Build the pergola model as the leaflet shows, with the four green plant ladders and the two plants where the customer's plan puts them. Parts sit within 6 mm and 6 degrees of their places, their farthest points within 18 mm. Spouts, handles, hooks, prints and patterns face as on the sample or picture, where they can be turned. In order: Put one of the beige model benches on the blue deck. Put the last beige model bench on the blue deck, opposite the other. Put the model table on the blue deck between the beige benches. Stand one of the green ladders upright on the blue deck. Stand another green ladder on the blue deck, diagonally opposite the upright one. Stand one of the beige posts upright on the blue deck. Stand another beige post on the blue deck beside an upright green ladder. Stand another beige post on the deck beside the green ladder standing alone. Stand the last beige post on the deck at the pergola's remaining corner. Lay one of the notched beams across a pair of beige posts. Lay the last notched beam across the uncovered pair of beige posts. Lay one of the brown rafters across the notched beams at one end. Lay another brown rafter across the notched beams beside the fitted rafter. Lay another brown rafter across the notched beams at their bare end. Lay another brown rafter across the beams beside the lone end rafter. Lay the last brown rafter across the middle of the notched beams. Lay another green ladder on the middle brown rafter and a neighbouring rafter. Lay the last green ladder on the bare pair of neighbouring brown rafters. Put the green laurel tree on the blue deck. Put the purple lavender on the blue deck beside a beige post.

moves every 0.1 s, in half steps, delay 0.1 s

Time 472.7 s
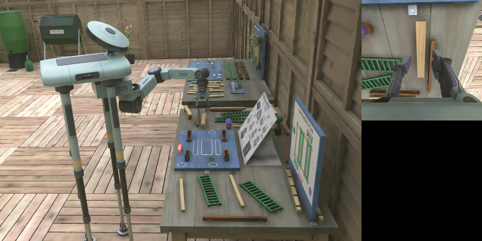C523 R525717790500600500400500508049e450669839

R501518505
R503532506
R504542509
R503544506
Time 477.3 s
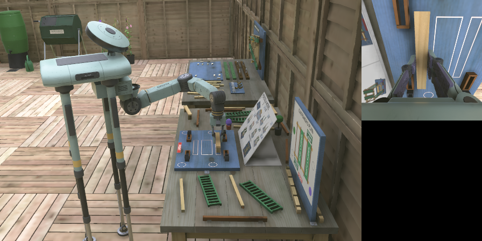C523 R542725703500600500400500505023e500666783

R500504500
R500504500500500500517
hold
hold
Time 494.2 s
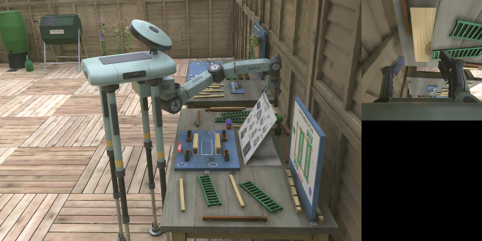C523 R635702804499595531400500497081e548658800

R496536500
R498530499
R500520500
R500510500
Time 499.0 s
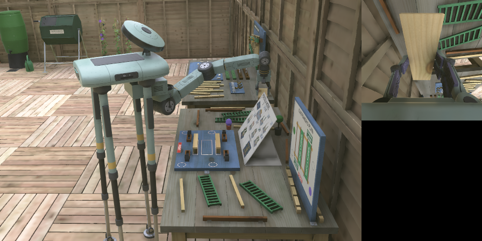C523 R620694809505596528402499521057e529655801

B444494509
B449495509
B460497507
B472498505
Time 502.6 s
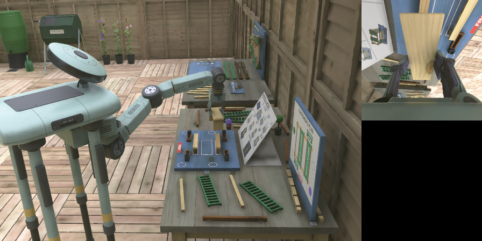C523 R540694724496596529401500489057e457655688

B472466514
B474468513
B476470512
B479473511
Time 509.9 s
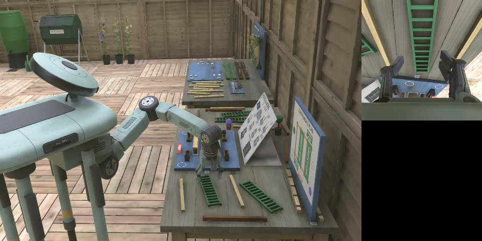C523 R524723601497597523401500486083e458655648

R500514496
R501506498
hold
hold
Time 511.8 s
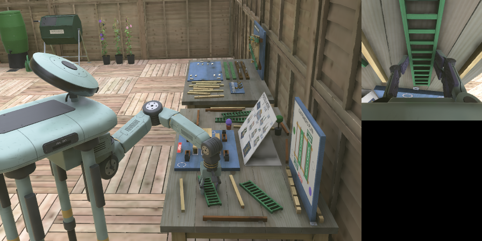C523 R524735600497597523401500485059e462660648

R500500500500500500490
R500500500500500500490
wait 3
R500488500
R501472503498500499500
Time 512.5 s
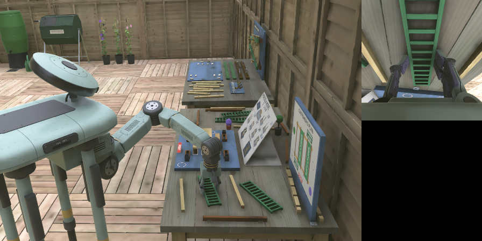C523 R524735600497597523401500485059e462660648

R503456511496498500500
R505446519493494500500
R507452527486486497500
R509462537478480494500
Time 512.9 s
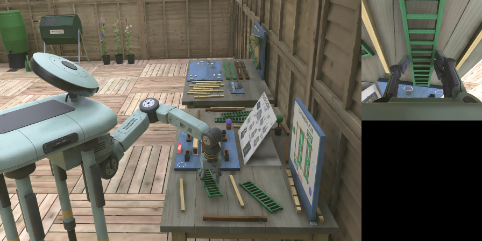C523 R525725603497598518402500482059e458657649

R510470543473476494500
R512472544473476491500
R513472542475476491500
R513472542476476489500
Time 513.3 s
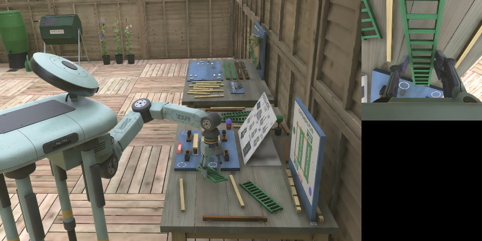C523 R527718612501600497406500465059e448660656

R513472542475476488500
R512472544476476486500
R512472544478478485500
R514472545478476485500
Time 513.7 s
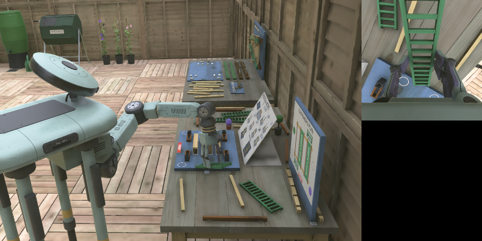C523 R530712621512597480415500448059e439665661

R515472543477476484500
R515472546478476483500
R513470546480476482500
R514470545481476480500
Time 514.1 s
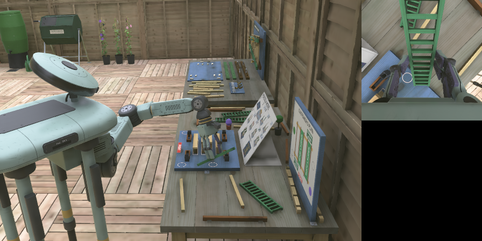C523 R533706631529590468426500433059e430670665

R514472545482476478500
R514472545482476478500
R514472545482476478500
R513472546483476477500
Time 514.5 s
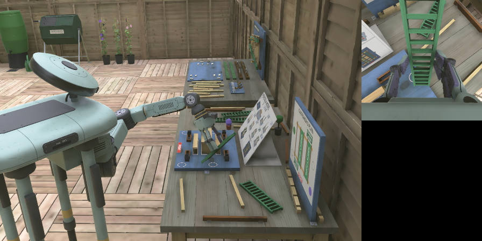C523 R536699641549579463439500420059e421676668

R513474546486476476500
R514474545488478477500
R514474547489478475500
R513476549489476475500
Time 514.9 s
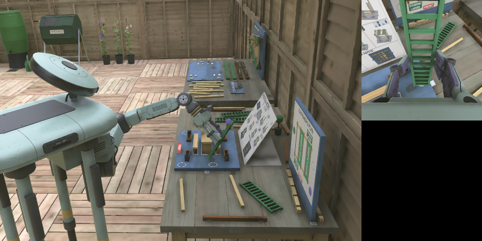C523 R539693652568565466454500411059e413683669

R513476549490476473500
R515476550490476473500
R515480550493476473500
R514486552494476474500
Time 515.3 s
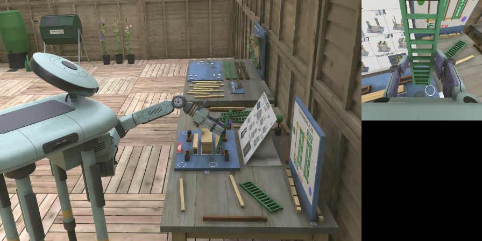C523 R543688663585547475472500404059e407690669

R514496552494476474500
R511506553495476472500e481552494
R509526540497480477500
R508540530498486483500
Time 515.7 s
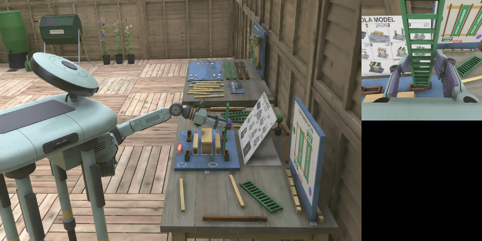C523 R546688674595528490489500401059e403699668

R504538516501492491500
R500528504
R500516500500500500500
R500508500
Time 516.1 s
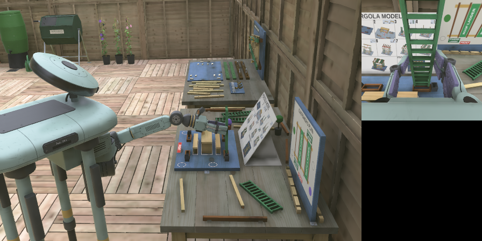C523 R546696677597523495495501400059e401706667

hold
hold
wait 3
R500504500
R498508499500498500500
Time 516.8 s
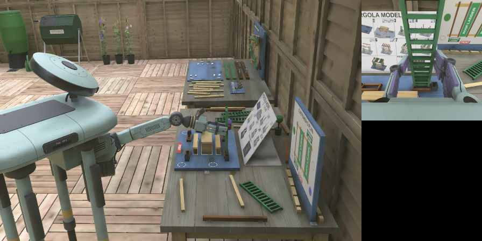C523 R546696677597523495494500400059e401707667

R498510499
R500510500
R500514500
R500516500
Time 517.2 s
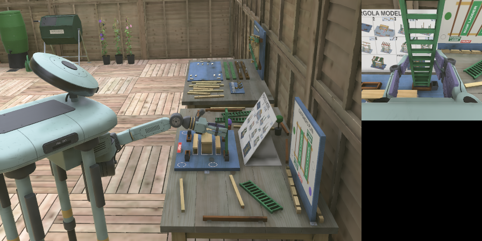C523 R546698677597523495495500400059e400708666

R499516502
R500516500
R500512500
R500508500
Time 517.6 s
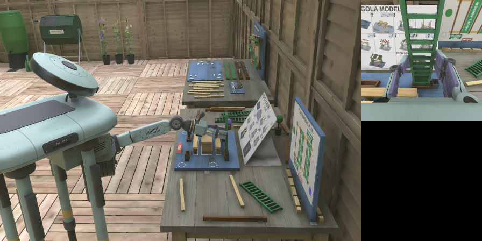C523 R546702677597523495495500400059e400710666

hold
hold
R500502500500500500512
hold
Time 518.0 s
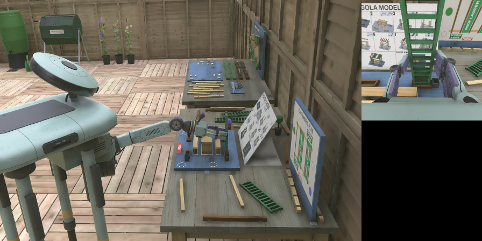C523 R546703677597523495495500400059e400711666

R500500500
hold
hold
hold
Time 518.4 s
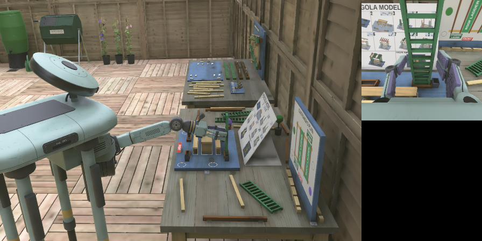C523 R546703677597523495495500400071e400711666

hold
R488498500
R476492502
R465478501
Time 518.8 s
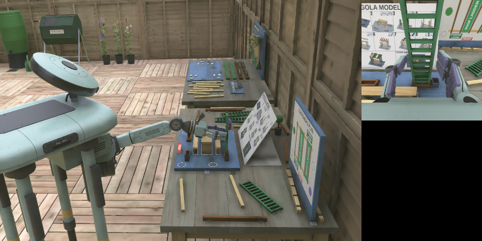C523 R545703677597523495495500400071e399711665

R463464500501496503512
R477452500499488511500
R495446497499480518500
R506448490499474522500
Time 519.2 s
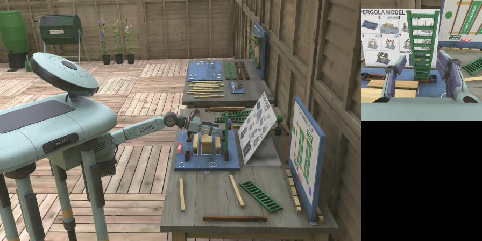C523 R538695678597526500500500400075e393704666

R509454484497472521500
R511462476495472520500
R517470466495470520500
R521486459494470522500
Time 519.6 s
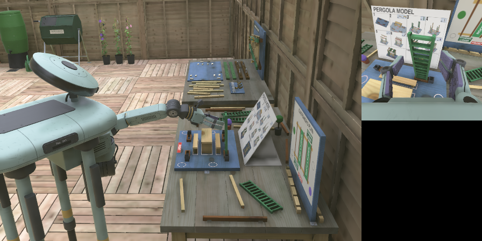C523 R540685674589541518520500402083e398683668

R520500456493472521500
R520508456491472520500
R520512456491470520500
R521516455489470519500
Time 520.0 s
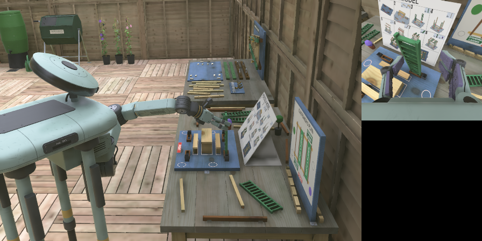C523 R545684665576556534541500409083e413669667

R521518455489472519500
R520520456487472518500
R518520457487472518500
R519522455486472517500
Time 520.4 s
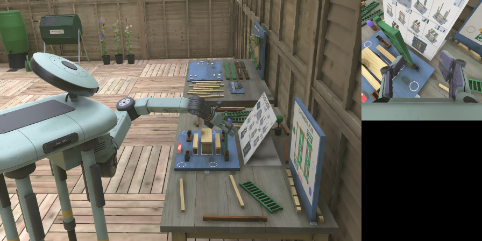C523 R549688655558569544560500420083e431660662

R519522455485472514500
R520522456485472514500
R519522458483472513500
R519524455481472512500
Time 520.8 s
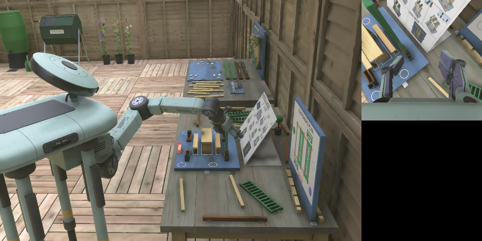C523 R553693645539580546576500435083e448657654

R518524457481472512500
R520524456481472512500
R520524456481472510500
R519524455482472508500
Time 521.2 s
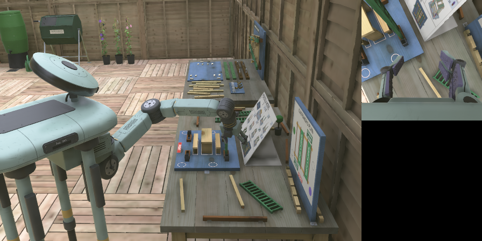C523 R557698635521589540589500454083e463658646

R519524455480472507500
R519524455478472506500
R520524456479470504500
R520524456479472504500
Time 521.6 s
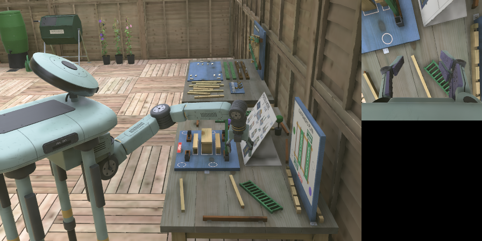C523 R562704625507596529597500474083e474662638

R520524456478472501500
R521524455478472501500
R520524456478472501500
R520524454478472499500
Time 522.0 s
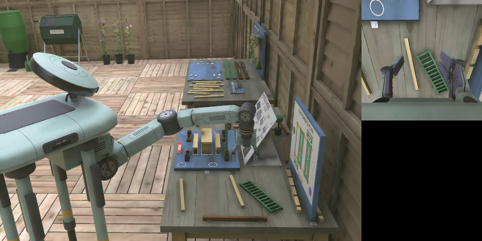C523 R566709616500599514600500496083e481667631

R520524456479472497500
R522522457480472495500
R520524456478472494500
R519526458478472494500
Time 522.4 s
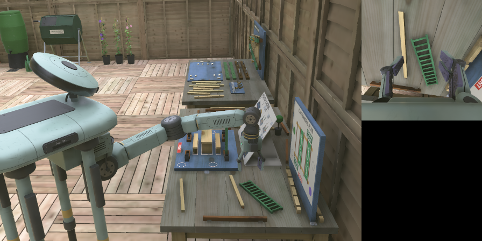C523 R571714605500600497598500518083e485672627

R521528459479472493500
R523530456483476493500
R520536456487482495500
R513532469491490495500
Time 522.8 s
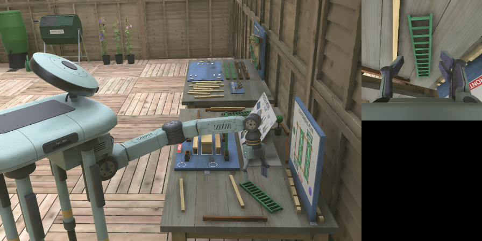C523 R575720596507598483592500538083e485678628

R506524490
R501514498
R501508498
hold
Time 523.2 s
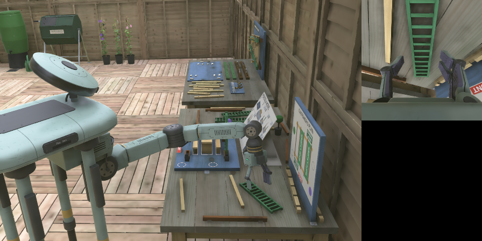C523 R577726592510597480591500542083e485682628

hold
hold
R499508502
R499520502
R502532501
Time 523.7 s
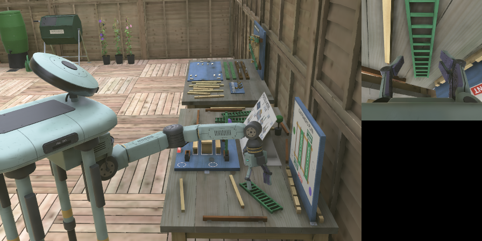C523 R577727592510597480591500542083e485682628

R502536501
R500530500
R499520502500500500460
R500510500500500500460
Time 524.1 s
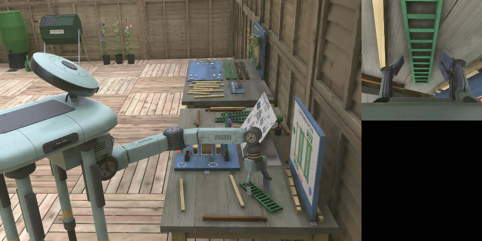C523 R577734592510597480591500542083e485686629

R500504500500500500460
R498502499500500500460
R498502499500500500460
R500500500500500500460
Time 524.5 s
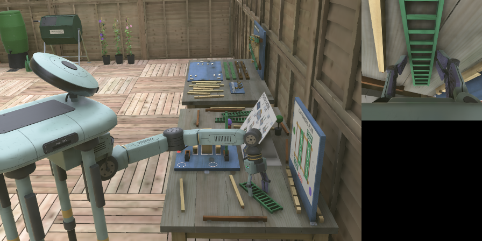C523 R577735592510597480591500542065e485687629

R500500500499500502490
R500500500500500500490
R500500500500500500490
R500500500
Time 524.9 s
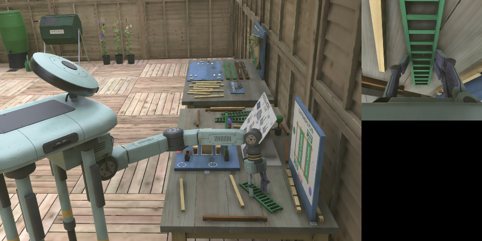C523 R577735592509597479591500542059e485687629

hold
hold
hold
R500488500
R499474502
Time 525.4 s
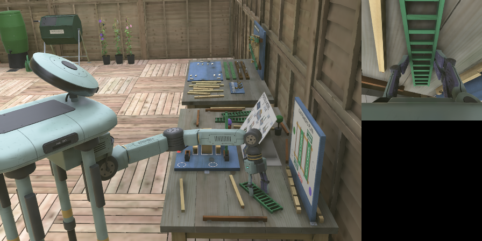C523 R577735592509597479591500542059e485687629

R492456507502502501500
R483446513503506502500
R466448527511514504500
R449452540517522507500
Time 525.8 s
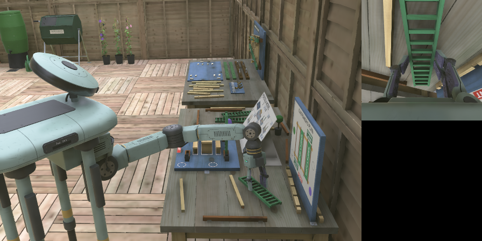C523 R575727593508598481592500540059e485682630

R440458549519528506500
R439460550521530507500e471472530
R440460549521528507500e471468527
R439460550522528506500e457444531
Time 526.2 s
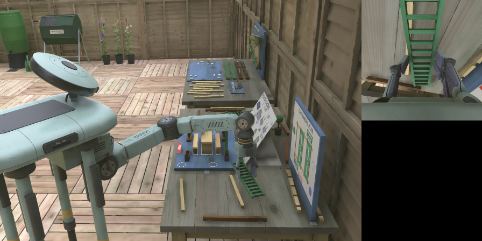C523 R563717603502600494598499522059e479675636

R439462550523530504500
R439462550521530503500
R439462550522528501500
R439462550522528499500
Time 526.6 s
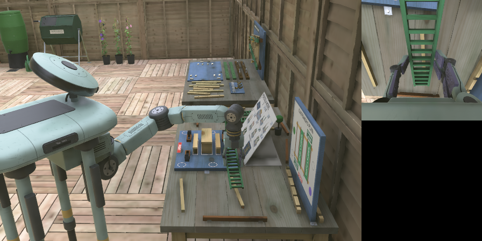C523 R550709614500599511600500499059e468664644

R440462549522528499500
R440462549522528499500
R442462550523528497500
R441464554521528496500
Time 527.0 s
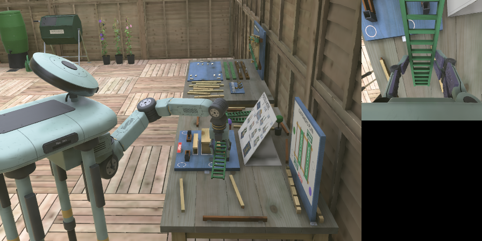C523 R536700625507596527597500478059e454657651

R443466555519528495500
R443470555520528493500
R446474559521528491500e405502529
R445476563519528490500e399514527
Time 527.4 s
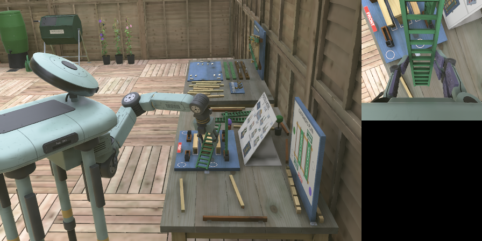C523 R524693637519590539590500457059e435652658

R449482565518528489500
R451484566518528489500
R451488569517528487500
R455494571515528486500
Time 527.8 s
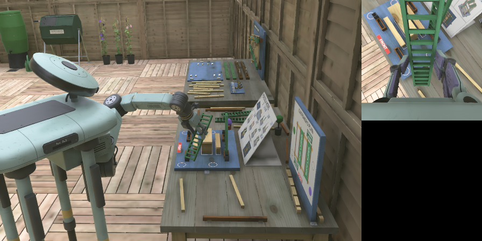C523 R512688652536582545578500438059e411657664

R458496573515528486500
R462498578516528484500
R470498577514528483500
R472500581513528482500
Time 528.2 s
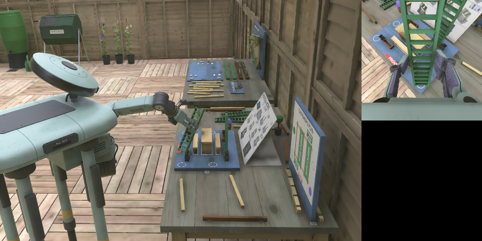C523 R503687668555571545563500422059e387671664

R477500581511528481500
R482498584511528481500
R488498581511528481500
R492500583509528480500
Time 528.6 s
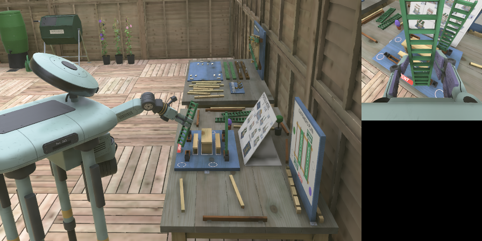C523 R498687686573558536544500410059e372690661

R495500585507528479500
R498498584507528479500
R502498582507528479500
R503502583506528478500
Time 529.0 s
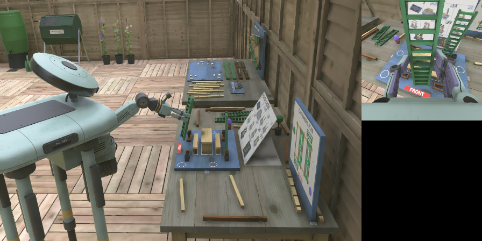C523 R497687705587544521524499403059e372705659

R502508584504528477500
R501514579503526479500
R501526570503522483500
R502536552501514489500
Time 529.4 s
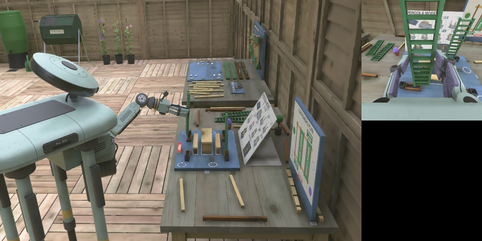C523 R497688723596528501502499400059e386713662

R502536529501506494500
R499526509
R500514500
R500506500
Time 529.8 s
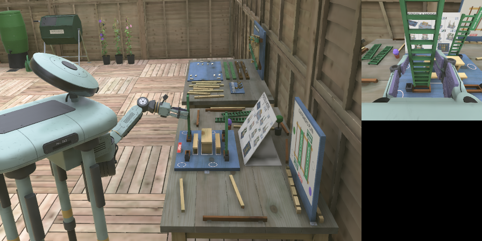C523 R498695730597522495495500400059e393716663

hold
hold
R500500500
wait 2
R498504499
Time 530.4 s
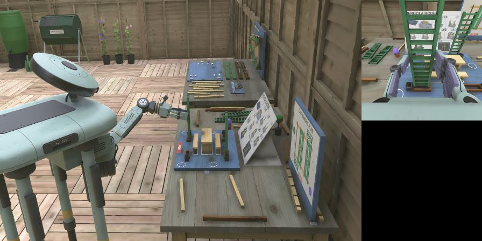C523 R498696730597522495495500400059e392716663

R498508499500502500500
R498510499
R500510500
R500514500
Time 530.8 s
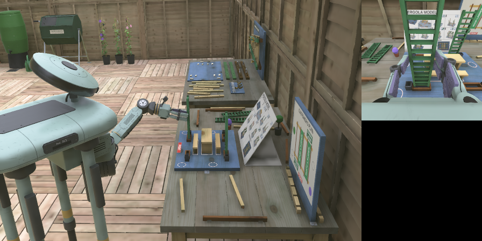C523 R497698730597522494494500400059e393717663

R500514500
R500514500
R500514500
R500512500
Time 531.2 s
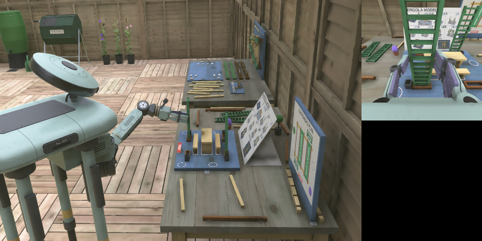C523 R497701730597522494494500400059e393718662

R500510500
R500506500
hold
hold
R500502500500500500513
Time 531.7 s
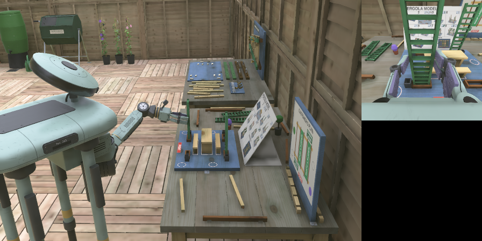C523 R497703730597522494494500400059e393720662

hold
hold
hold
R500498500
